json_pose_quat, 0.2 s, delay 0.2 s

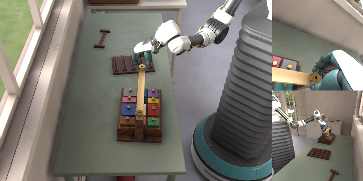R 536 -381 188, 1 0 -100, 30 -95 0, 21, tips 14 28 124, 24 63 125, 6 64 125, -10 43 56, -22 42 51. Base. Camera 1321 267 1030, -54 -47 -70, -66 75 0
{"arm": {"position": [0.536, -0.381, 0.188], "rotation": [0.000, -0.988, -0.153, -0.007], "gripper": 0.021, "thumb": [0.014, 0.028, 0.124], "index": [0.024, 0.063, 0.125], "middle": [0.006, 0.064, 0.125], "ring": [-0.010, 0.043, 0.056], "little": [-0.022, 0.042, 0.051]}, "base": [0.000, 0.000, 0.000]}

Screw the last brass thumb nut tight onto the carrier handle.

{"arm": {"rotation": [-0.002, -0.988, 0.152, 0.000], "gripper": 0.006, "thumb": [0.015, 0.039, 0.122], "index": [0.023, 0.058, 0.124], "middle": [0.006, 0.059, 0.123], "ring": [-0.011, 0.042, 0.057]}}
